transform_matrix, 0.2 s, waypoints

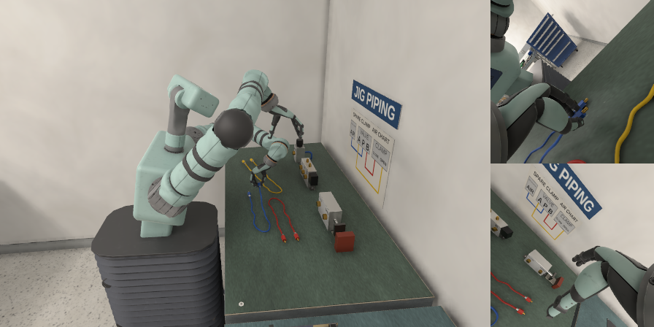R 472 -24 402, 0 0 -100, 100 0 0, 81, tips 13 -10 103, 18 89 104, 3 90 105. L 399 255 58, 0 0 -100, 100 6 0, 9, tips 12 -28 104, 19 -48 106, 3 -50 104. Base. Camera 308 -986 781, 2 90 -44, 100 -5 -5
right matrix: 0.001 1.000 0.002 0.472 1.000 -0.001 0.005 -0.024 0.005 0.002 -1.000 0.402; gripper: 0.081; thumb: 0.013 -0.010 0.103; index: 0.018 0.089 0.104; middle: 0.003 0.090 0.105
left matrix: -0.065 0.998 0.005 0.399 0.998 0.065 -0.003 0.255 -0.004 0.004 -1.000 0.058; gripper: 0.009; thumb: 0.012 -0.028 0.104; index: 0.019 -0.048 0.106; middle: 0.003 -0.050 0.104
base: 0.000 0.000 0.000

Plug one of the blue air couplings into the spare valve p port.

right matrix: 0.001 1.000 0.001 0.472 1.000 -0.001 0.005 -0.024 0.005 0.001 -1.000 0.401
left matrix: -0.064 0.998 0.002 0.399 0.998 0.064 -0.004 0.255 -0.004 0.002 -1.000 0.062; gripper: 0.000; thumb: 0.015 -0.046 0.097; index: 0.017 -0.034 0.100; middle: 0.004 -0.046 0.103
